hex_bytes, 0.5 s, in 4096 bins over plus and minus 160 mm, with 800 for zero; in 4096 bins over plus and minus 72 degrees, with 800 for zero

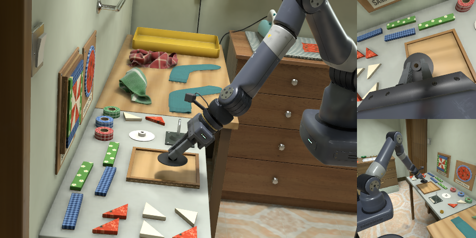R 58 655 1397, -65 76 -1, -2 1 100, 24. Base. Camera 736, 4 37 93, 99 -11 0

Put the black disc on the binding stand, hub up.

85CD9B70D6E080293FFE0800800800
